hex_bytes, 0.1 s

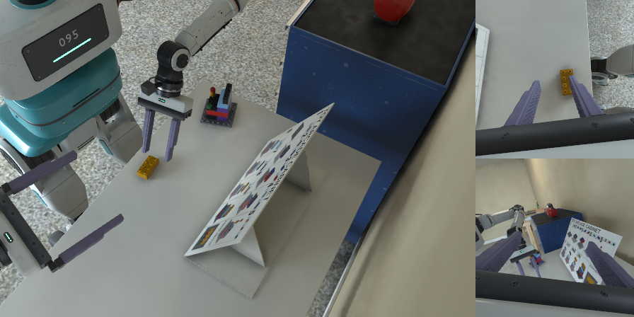R -228 697 417, 72 7 69, 62 37 -69, 128. L -175 981 705, -20 87 -46, -92 0 39, 56. Base. Camera 1824, 3 82 57, 100 -4 0

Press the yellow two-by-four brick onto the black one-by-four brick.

8008008008008008000007F586D88B7F57F780B906800800800
